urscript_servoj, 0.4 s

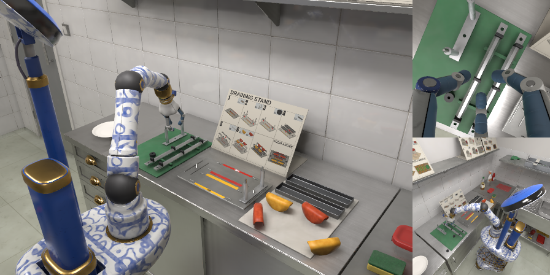R joints -35 28 -4 86 -3 46 126, 561 296 1051, 31 12 -94, -3 -99 -13, 36, tips 0 -26 147, 22 13 147, -23 13 147. Torso joints 550. Base. Camera -476 -898 1816, 64 61 -47, 67 -74 -4
servoj([-0.6101, 0.4920, -0.0682, 1.5089, -0.0437, 0.8110, 2.1997])
rq_move(190)
set_thumb([0.000, -0.026, 0.147])
set_index([0.022, 0.013, 0.147])
set_middle([-0.023, 0.013, 0.147])
set_torso([0.550])
set_base([0.000, 0.000, 0.0000])

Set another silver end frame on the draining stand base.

servoj([-0.6858, 0.6582, -0.0566, 1.2721, -0.0547, 0.8691, 2.2390])
set_index([0.023, 0.013, 0.146])
